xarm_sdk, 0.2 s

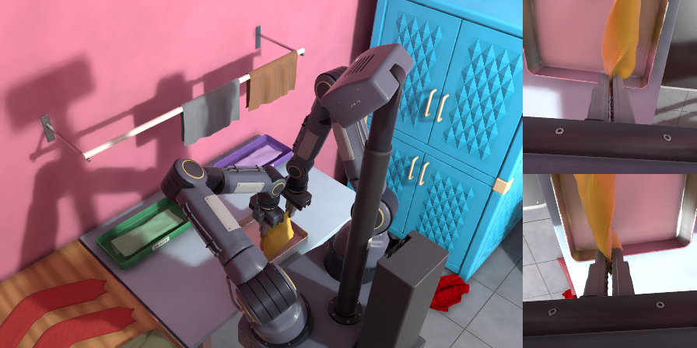R 371 -214 138, 12 0 -99, 99 -2 12, 4. L 374 -98 137, 11 0 -99, -99 3 -11, 2. Base. Camera -445 721 1351, 54 -53 -65, -69 -72 2
right.set_servo_cartesian([370.6, -213.8, 137.8, 173.0, 0.0, 88.6])
right.set_gripper_position(34)
left.set_servo_cartesian([374.2, -98.0, 136.9, -174.0, -0.1, -91.6])
left.set_gripper_position(17)
base.move(0.0, 0.0, 0.0)

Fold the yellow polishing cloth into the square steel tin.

right.set_servo_cartesian([357.7, -214.3, 160.8, 176.2, 0.2, 88.6])
right.set_gripper_position(0)
left.set_servo_cartesian([361.6, -97.5, 160.0, -177.1, 0.1, -91.6])
left.set_gripper_position(0)
